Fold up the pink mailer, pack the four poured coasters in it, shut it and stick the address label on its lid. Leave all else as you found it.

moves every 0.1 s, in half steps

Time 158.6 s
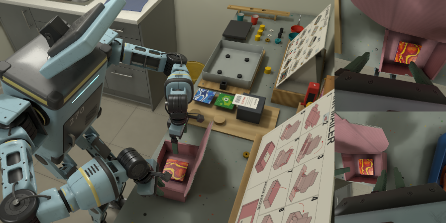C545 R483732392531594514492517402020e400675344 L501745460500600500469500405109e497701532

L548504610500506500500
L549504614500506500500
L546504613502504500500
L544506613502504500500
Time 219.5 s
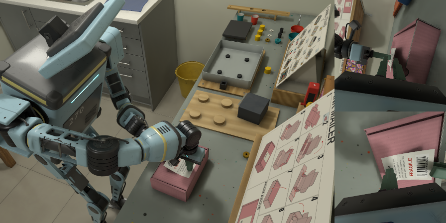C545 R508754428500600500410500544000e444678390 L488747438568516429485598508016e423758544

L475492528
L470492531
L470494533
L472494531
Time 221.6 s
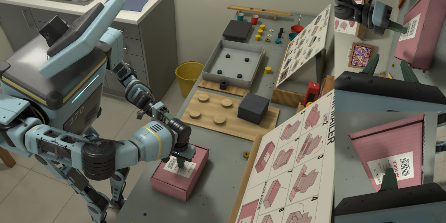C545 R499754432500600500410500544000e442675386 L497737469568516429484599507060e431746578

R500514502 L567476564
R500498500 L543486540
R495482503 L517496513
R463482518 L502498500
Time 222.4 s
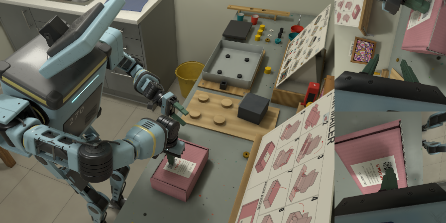C545 R489755437500600500410500544000e440674382 L506733478568516429484599507060e438738586

R502512498
R500492498
R500472498
R502470500
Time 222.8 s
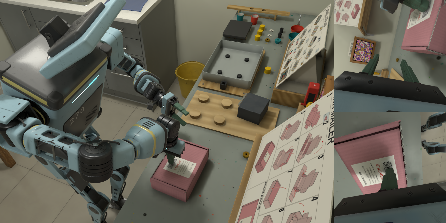C545 R489752437500600500410500544000e440672382 L506733478568516429484598507060e438738586

hold
hold
hold
hold
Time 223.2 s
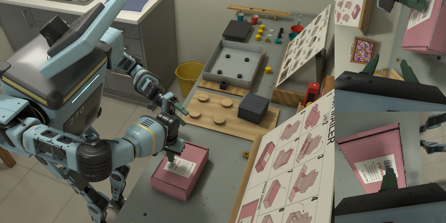C545 R489750437500600500410500544000e440672382 L506733478568516429484598507060e438738586

hold
L498500500
hold
L498502500
hold
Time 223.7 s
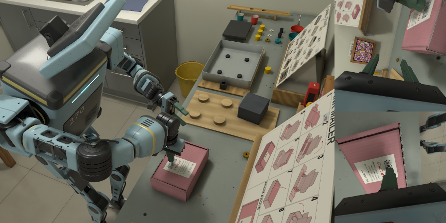C545 R489750437500600500410500544000e440672382 L506733478568516429484598507060e438738586

hold
hold
R486472470500500500540e484472475
R469446441500500500540
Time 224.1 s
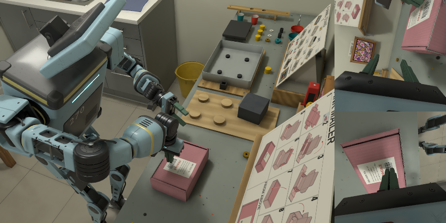C545 R487746433500600500410500544009e439669380 L506733478568516429484598507060e438738586

R459444421500500498540
R451462414500500500540
R451466412500500502530
R451468412
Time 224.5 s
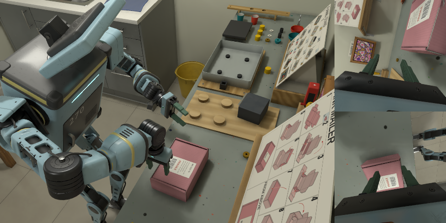C545 R477737415500600501410500544060e426662363 L506734478568516429484598507060e438738586

R451470412
R454472418e427482444
R471482449e455486469
R490492482
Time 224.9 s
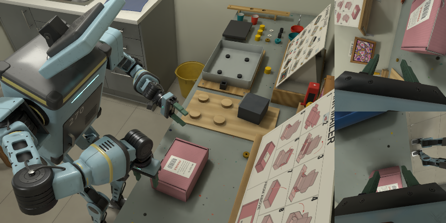C545 R469733401500600501410500544060e412659352 L506733478568516429484598507060e438738586

R500500500498500500500 L502500502
hold
hold
hold
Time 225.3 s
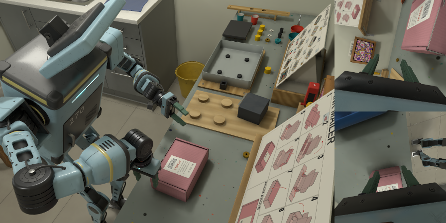C545 R469733401500600500410500544060e412659352 L506733478568516429484598507060e438738586

hold
hold
hold
hold
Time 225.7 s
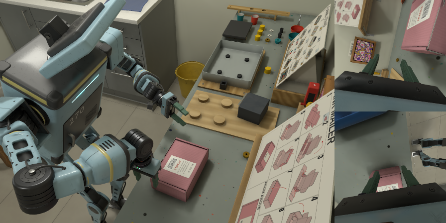C545 R469733401500600500410500544060e412659352 L506733478568516429484598507060e438738586

hold
hold
hold
hold
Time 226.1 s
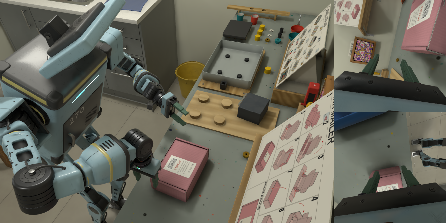C545 R469733401500600500410500544060e412659352 L506733478568516429484598507060e438738586

done
